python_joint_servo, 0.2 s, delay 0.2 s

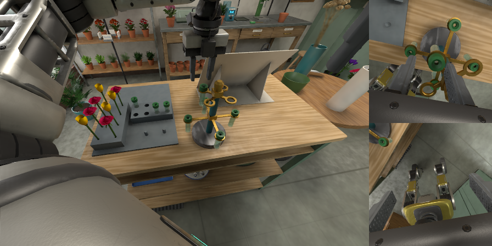R joints 144 30 -104 101 -42 97 -112, 327 -97 422, 0 0 -100, 0 -100 0, 110. L joints 113 39 -101 91 -74 93 89, 479 192 270, 2 2 -100, 64 -77 0, 43. Torso joints 473. Base. Head 30 48. Camera 108 39 484, 58 33 -74, 50 -87 0
right.servo_j([2.521, 0.527, -1.807, 1.763, -0.729, 1.693, -1.952])
right.gripper.move(0.110)
left.servo_j([1.966, 0.688, -1.768, 1.582, -1.297, 1.628, 1.561])
left.gripper.move(0.043)
torso.move(0.473)
base.move(0.000, 0.000, 0.000)
head.move(0.523, 0.838)

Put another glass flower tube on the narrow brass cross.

right.servo_j([2.521, 0.528, -1.807, 1.763, -0.729, 1.693, -1.952])
left.servo_j([1.981, 0.920, -1.844, 1.752, -1.469, 1.612, 1.725])
